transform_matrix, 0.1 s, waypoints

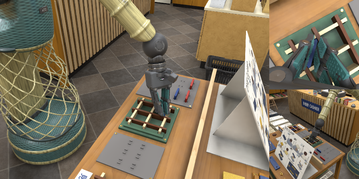R 936 -312 39, 27 -27 -92, -72 -69 0, 12. Camera 1062 -937 575, -28 76 -58, 93 36 2
matrix: 0.639 -0.722 0.265 0.936 -0.668 -0.692 -0.272 -0.312 0.380 -0.003 -0.925 0.039; gripper: 0.012

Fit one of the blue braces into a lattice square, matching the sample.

matrix: 0.640 -0.723 0.260 0.936 -0.672 -0.691 -0.265 -0.313 0.372 -0.005 -0.928 0.054; gripper: 0.013
